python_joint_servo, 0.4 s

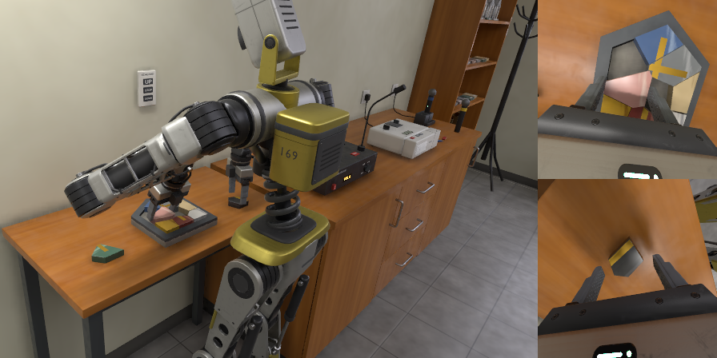R joints 68 55 -108 128 -124 71 16, 280 -192 841, 0 0 -100, -91 42 0, 81. L joints 47 35 -86 124 -152 89 82, 345 86 854, 37 -2 -93, -8 -100 -1, 70. Torso joints 473. Base. Camera -509 835 1502, 50 -76 -41, -80 -58 11
right.servo_j([1.192, 0.960, -1.885, 2.240, -2.158, 1.245, 0.280])
right.gripper.move(0.081)
left.servo_j([0.822, 0.615, -1.506, 2.160, -2.661, 1.549, 1.434])
left.gripper.move(0.070)
torso.move(0.473)
base.move(0.000, 0.000, 0.000)

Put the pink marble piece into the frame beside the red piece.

right.servo_j([1.165, 0.948, -1.895, 2.208, -2.185, 1.221, 0.277])
left.servo_j([0.805, 0.619, -1.518, 2.146, -2.685, 1.528, 1.435])
left.gripper.move(0.059)
